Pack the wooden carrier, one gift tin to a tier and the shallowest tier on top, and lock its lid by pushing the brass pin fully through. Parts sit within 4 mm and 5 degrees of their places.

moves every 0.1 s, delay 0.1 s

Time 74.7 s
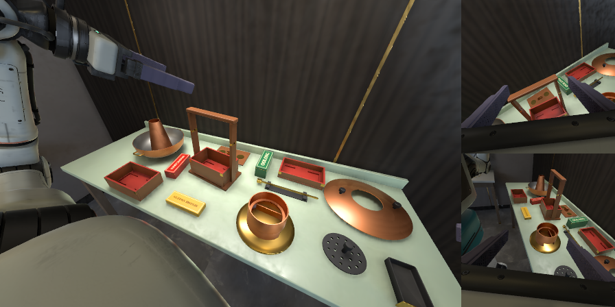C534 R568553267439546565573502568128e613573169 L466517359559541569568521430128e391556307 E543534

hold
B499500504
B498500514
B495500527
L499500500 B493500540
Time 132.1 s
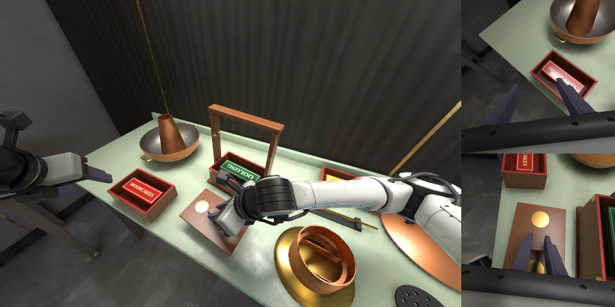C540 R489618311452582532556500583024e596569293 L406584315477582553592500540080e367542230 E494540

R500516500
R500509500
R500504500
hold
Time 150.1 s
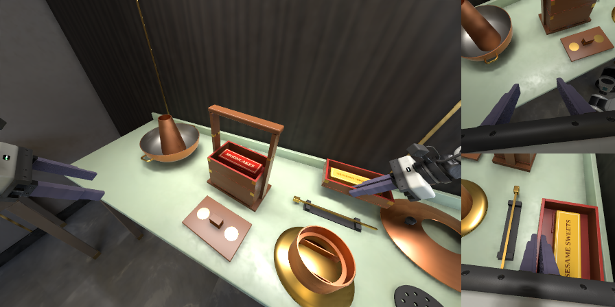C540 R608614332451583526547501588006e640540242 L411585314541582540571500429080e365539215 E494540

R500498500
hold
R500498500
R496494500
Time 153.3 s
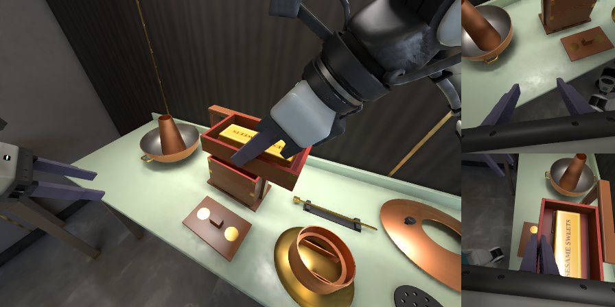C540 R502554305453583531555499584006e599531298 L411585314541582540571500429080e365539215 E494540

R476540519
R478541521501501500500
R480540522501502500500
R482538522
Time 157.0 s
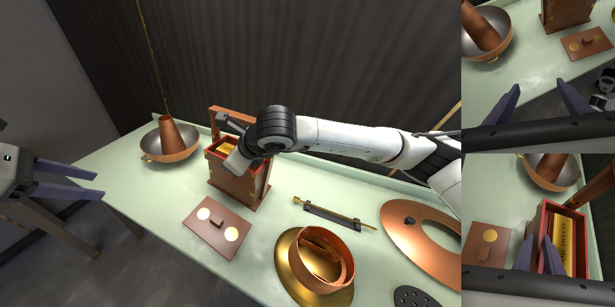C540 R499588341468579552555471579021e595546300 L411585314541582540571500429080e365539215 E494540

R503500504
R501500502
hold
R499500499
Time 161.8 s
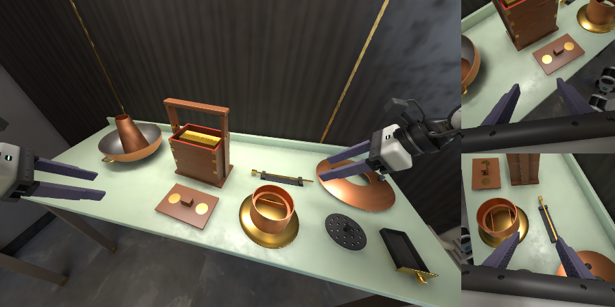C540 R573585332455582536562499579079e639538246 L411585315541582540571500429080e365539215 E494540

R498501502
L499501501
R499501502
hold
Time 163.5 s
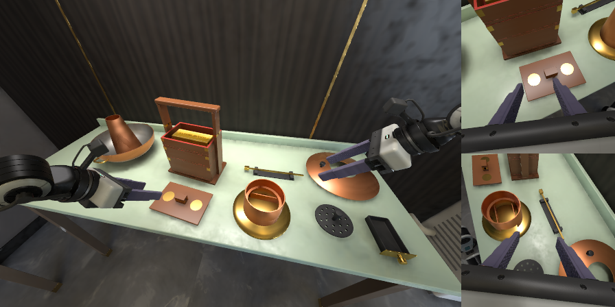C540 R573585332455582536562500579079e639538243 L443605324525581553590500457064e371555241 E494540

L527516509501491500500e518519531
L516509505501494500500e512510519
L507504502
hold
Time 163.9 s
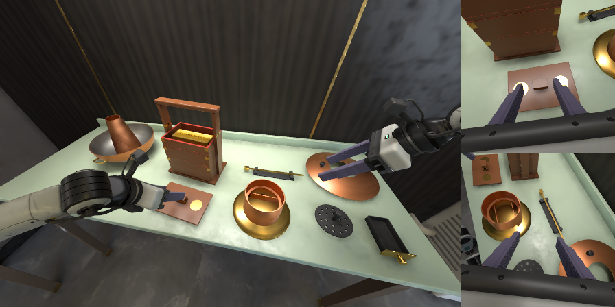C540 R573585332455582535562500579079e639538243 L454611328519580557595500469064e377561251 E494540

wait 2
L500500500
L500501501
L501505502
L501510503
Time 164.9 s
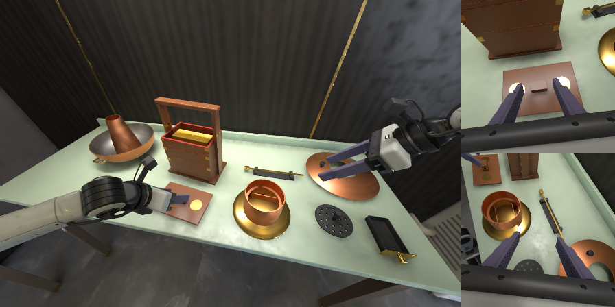C540 R573585332455582536562500579079e639538243 L455620331519580557595500469064e379566252 E494540

L501514505
L501510503
hold
L501501500
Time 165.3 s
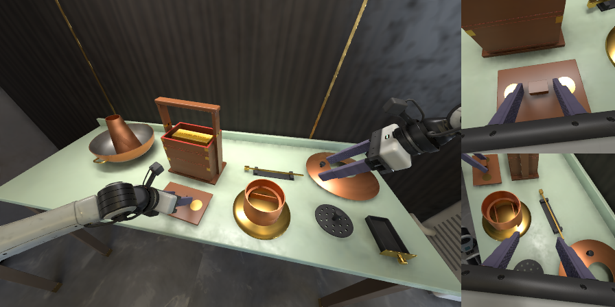C540 R573585332455582536562500579079e639538243 L456626333519580557595500469064e381568253 E494540

hold
L500500500500500500460
L500500500500500500460
L500500500500500500460
hold
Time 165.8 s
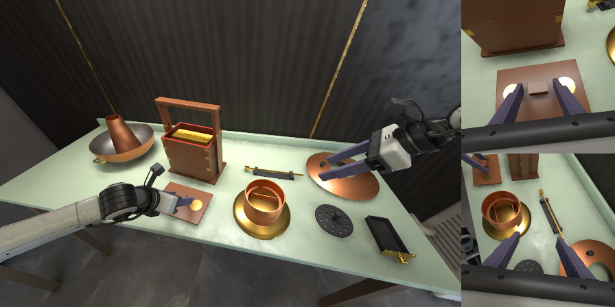C540 R573585332455582536562500579079e639538243 L456626333519580557595500469056e381568253 E494540

L500500500500500500460
L500500500500500500461
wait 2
L500497500
L500492500
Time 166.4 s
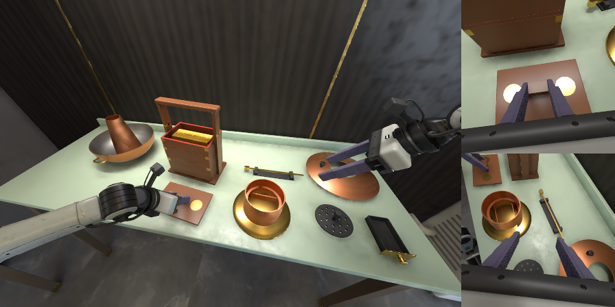C540 R573585332455582536562500579079e639538243 L456626333519580557595500469040e381568253 E494540

L500483501
L500474501
L500472500e497487504
L500480499e498490503
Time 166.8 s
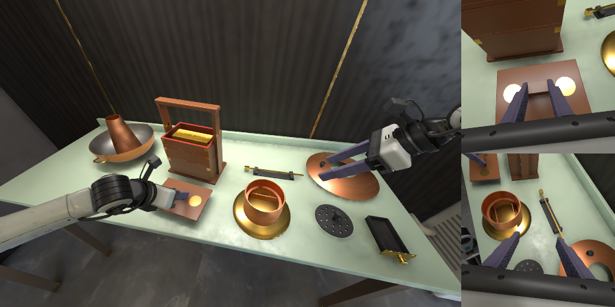C540 R573585332455582536562500579079e639538243 L456616333519580557595500469040e380564254 E494540

L500489500e499494502
L500495500
hold
hold
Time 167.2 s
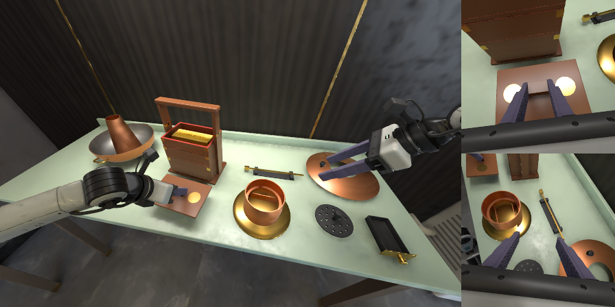C540 R573585332455582536562500579079e639538243 L456613333519580557595500469040e380562255 E494540

hold
L499494502
L499486503
L498474506
L497464508
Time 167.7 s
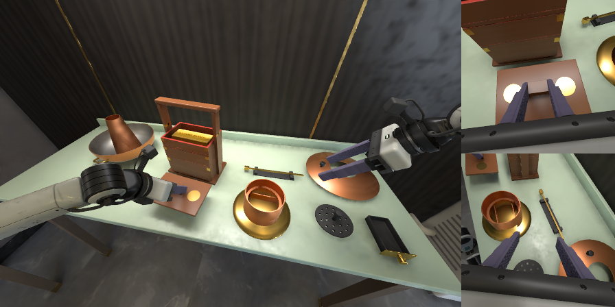C540 R573585332455582536562500579079e639538243 L455609334519580557595500469040e379560256 E494540

L496457510
L496453511
L497452512
L497453513
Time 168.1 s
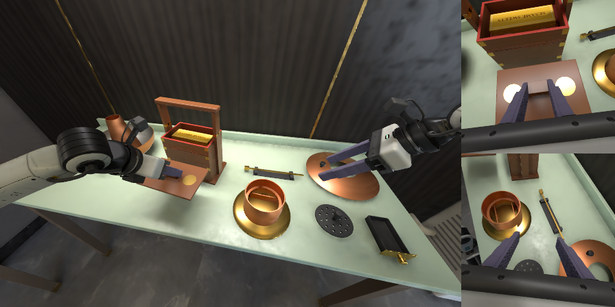C540 R573585332455582536562500579079e639538243 L454590338519580557595500469040e380552260 E494540

L499459516501501500500e508481514
L501468520e510485515
L503483527e512492516
L505495531
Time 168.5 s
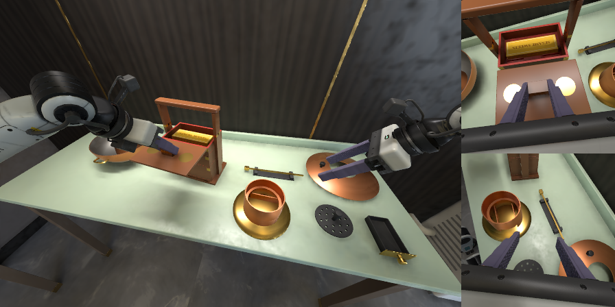C540 R573585332455582536562500579079e639539243 L453574347519580557595500468040e385546267 E494540

L505501525
L504502516
L502501507
hold
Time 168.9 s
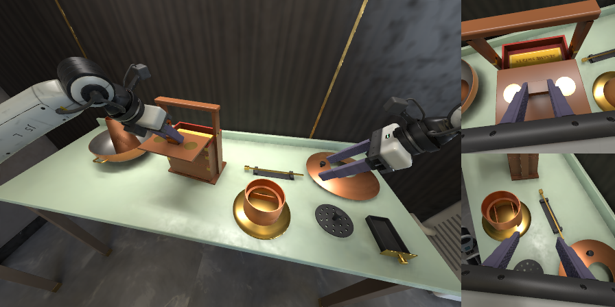C540 R573585332455582536562500579079e639538243 L455574356519580557595500468040e389546272 E494540

hold
L502500506
L505501513
L508501521
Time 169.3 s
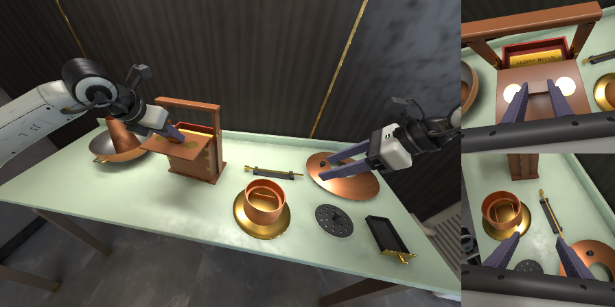C540 R573585332455582536562500579079e640538243 L456574358519580557595500468040e391546274 E494540

L510501526501500499500
L510501528
L510500528502500499500
L510499528502500498500
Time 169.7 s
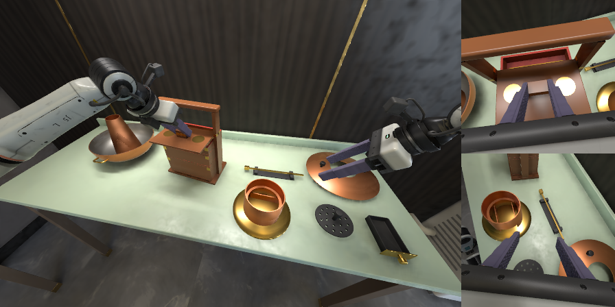C540 R573585332455582536562500579079e639538243 L460575370520580557595499468040e399546280 E494540

L509500526
L507502518502500499500
L503503509
L499503502
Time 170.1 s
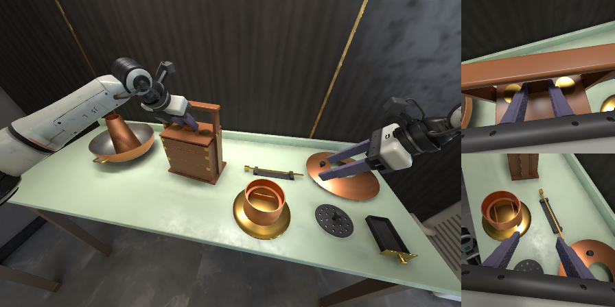C540 R573585332455582536562500579079e639538243 L463576379522578559595498468040e404546283 E494540

L497501498500500500500
L498501498499500501500
L500501500498500502500
L501503500498500502500
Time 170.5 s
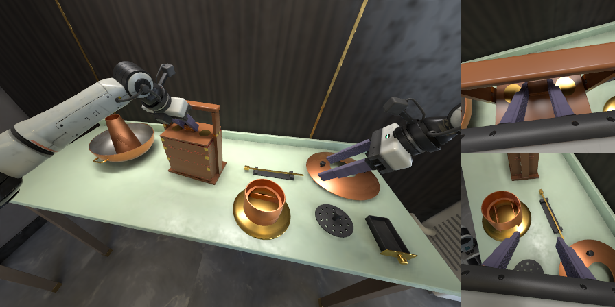C540 R573585332455582536562500579079e639538243 L463577379521579558595499468040e405546284 E494540

L501503500499500501500
hold
L500500500
L500500500500500500500
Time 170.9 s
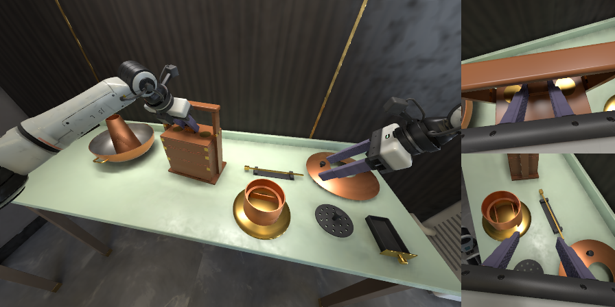C540 R573585332455582536562500579079e639538243 L463578379520580557595500468040e406546284 E494540

hold
R500500500500500500460 L500500500500500500522
R499501501500502500500
R497502503499505500500
R493503506498510501500 L499496497
R490504509498514501500 L497490492
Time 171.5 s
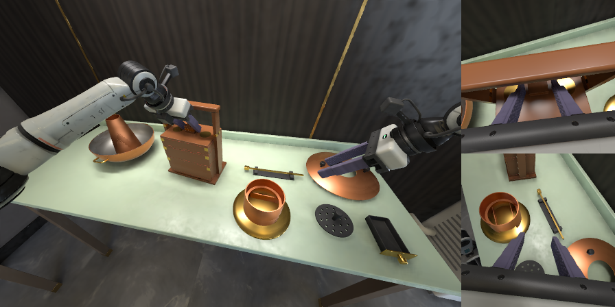C540 R571586334459582539570502571039e639539245 L463577378519580557595500468062e405546284 E494540

R489505509498517502500 L494484484
R488506510497518503500 L491482475
R488506510497518503500 L488487465
R487506511497518503500 L485494458499500500518
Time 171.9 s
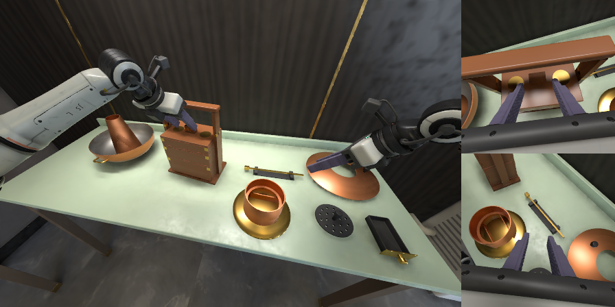C540 R566588339467583545587508549039e637543251 L458571366519580557595500468062e397544279 E494540

R487506511497518503500 L480500456
R487506511497518503500 L476504458
R486506510497518503500 L471507460498500499500
R485506510497518503500 L467508463
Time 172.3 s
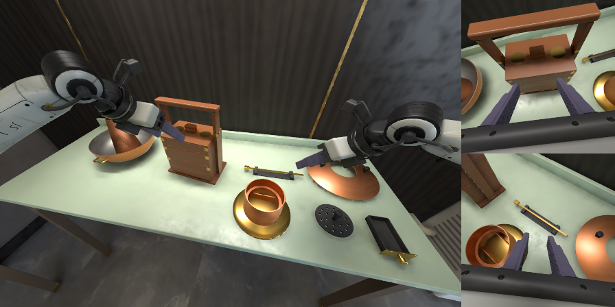C540 R559591344476584549596514523039e633548262 L447572347520580557595499468080e383546265 E494540

R485507511497518504500 L464509465498501499500
R486507511497518504500 L463511467498501500500
R486507511497518504500e483507525 L463512467498500500500
R485507511497518504500 L463512468498500500500
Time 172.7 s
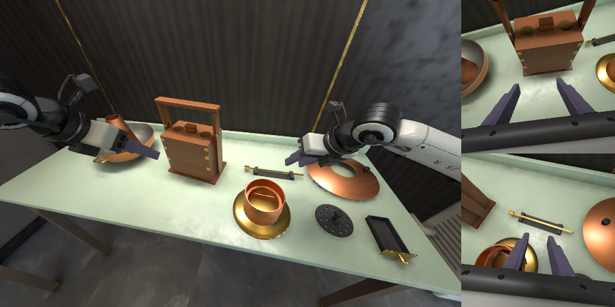C540 R553595348485585550598520495039e626552273 L431577332520581555595498468080e371546244 E494540

R484507511498518504500 L462513469
R484507511498518504500 L463513470499500501500
R485507510498518504500 L465513472
R485507510498518504500 L468513476499500501500
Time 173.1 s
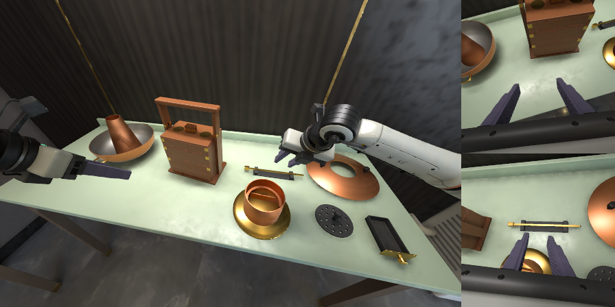C540 R547597353492586550592525471039e616557284 L417582321519581555595499468080e366541220 E494540

R484507511498517504500 L476510483
R484507511499517504500 L486506490500500501500
R485507511499518504500 L494503496
R485507510499518504500 L498501499
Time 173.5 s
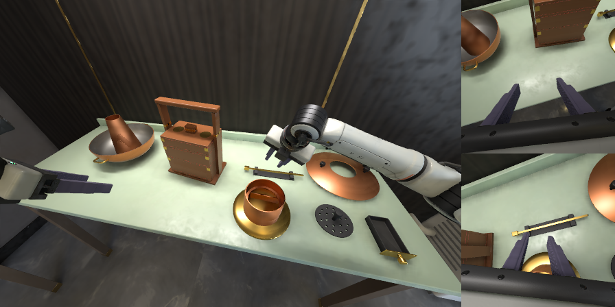C540 R540601357500587549579529447039e605560292 L410585315518582555595500468080e366537211 E494540

R484507510500518504500
R484507510500518504500 L500500500
R485506509500518504500
R486506509501518504500
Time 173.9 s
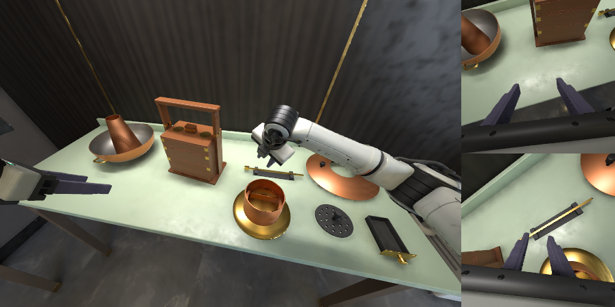C540 R533604362509588547559533427039e592563298 L409585315518582555595500468080e366537211 E494540

R486507509501517504500
R486507508500517503500e474496510
R486506508500518502500e474490511
R486506508501518502500e472494509
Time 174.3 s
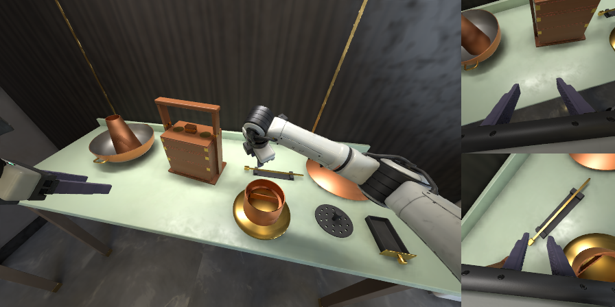C540 R526607365517588543535536413039e580562302 L409585315518582555595500468080e366537211 E494540

R486507508501518502500
R487506508501518502500
R487506507501518502500
R488505506501518502500
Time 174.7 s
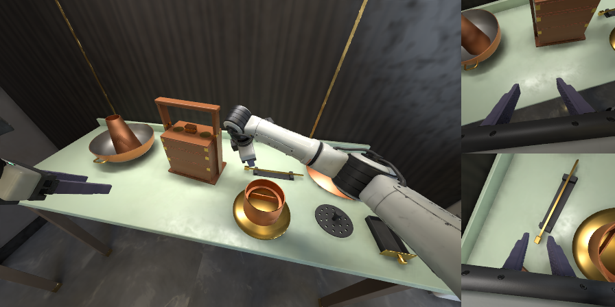C540 R521610369526589538508537408039e566561304 L409585315518582555595500468080e366537211 E494540

R488505506501517501500
R490505505502515501500
R492504503502511501500
R496502502501507500500
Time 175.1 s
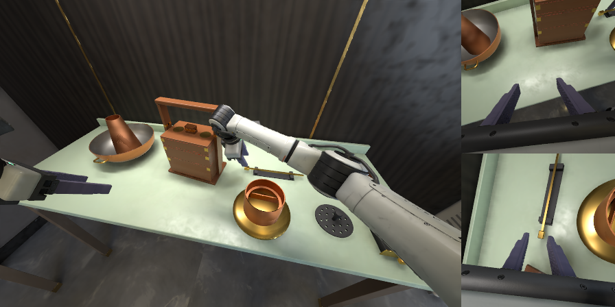C540 R516612371533589533486539409039e554560304 L409585315518582555595500468080e366537211 E494540

R498500501
hold
hold
hold
hold
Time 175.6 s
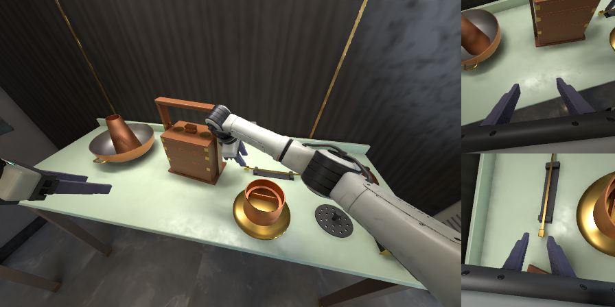C540 R516612371534588532484539409039e552560304 L409585315518582555595500468080e366537211 E494540

hold
R500501501
hold
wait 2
R501505501
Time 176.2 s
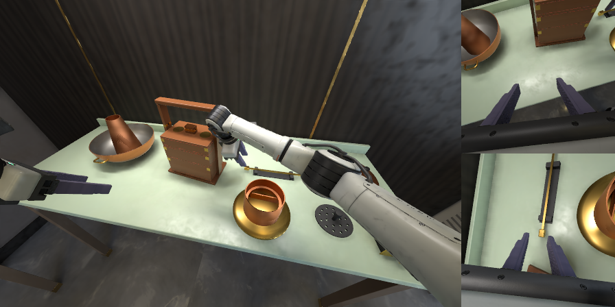C540 R516612371534588532484539409039e552560304 L409585315518582555595500468080e366537211 E494540

R502511502
R504520503
R506526504
R506526504
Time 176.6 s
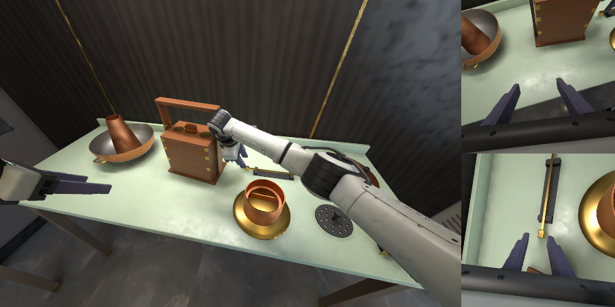C540 R517619372534588532484539409039e552563303 L409585315518582555595500468080e366537211 E494540

R504520504
R502514503
R502510502
hold
